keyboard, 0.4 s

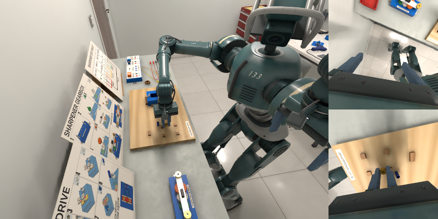R -21 647 611, -1 100 0, -98 -1 -19, 17. L 300 372 266, 0 100 0, -29 0 96, 110. Base. Camera 706, -3 67 74, 100 5 0

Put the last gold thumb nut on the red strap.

R> a13 r34 w86 q35 x6
